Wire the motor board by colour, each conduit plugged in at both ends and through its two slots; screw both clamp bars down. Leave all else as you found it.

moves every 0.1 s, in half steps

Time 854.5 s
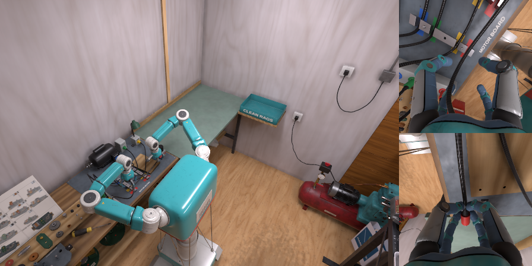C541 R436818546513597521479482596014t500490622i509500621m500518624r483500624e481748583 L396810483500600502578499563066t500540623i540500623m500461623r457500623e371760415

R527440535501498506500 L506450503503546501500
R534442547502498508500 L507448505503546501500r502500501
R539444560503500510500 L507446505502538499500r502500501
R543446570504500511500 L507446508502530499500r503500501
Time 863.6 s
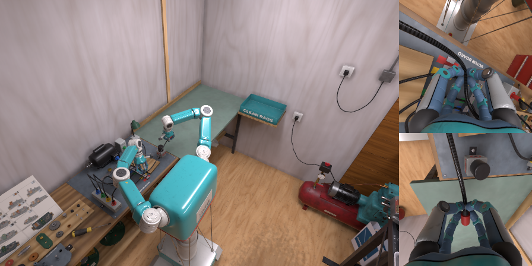C541 R453794574497596527481473594014t500490622i509500621m500518624r483500624e520743589 L413816512522591464566459437009t500512623i512500622m500489622r489500621e397767459

R467524438498500497500 L480540440484520493500e475502480
R467522443 L481530442484516493500e475498477
R469522446499500498500 L481518442490514494500e472486468
R472522451498500497500 L481508442497510499500e463484459
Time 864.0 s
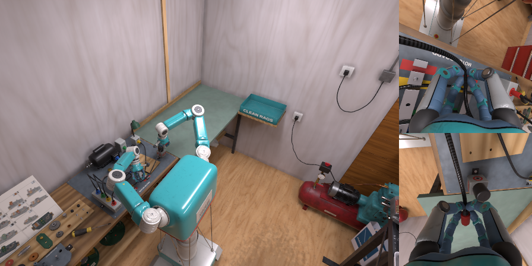C541 R444801559500597526480475595014t500490622i509500621m500518624r483500624e505741588 L408824497521585452554449433009t500512623i512500622m500489622r489500621e391765453

R475528457497502495500 L482502444e461488456
R480530465498502497500 L482498453500502500500e468490461
R489522481499500498500 L488498470
R496506493 L496496489
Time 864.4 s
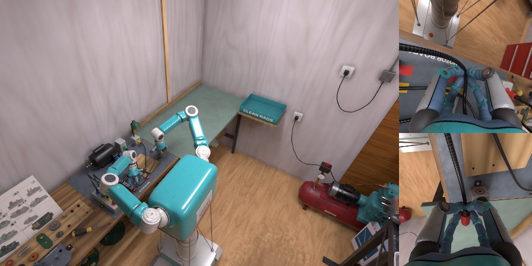C541 R440806553503597524480477595014t500490622i509500621m500518624r483500624e494742586 L404824489520585452553449432009t500512623i512500622m500489622r489500621e385763445

R501498497500500500500
hold
hold
hold
R493520488499500498500 L493498479503496501500
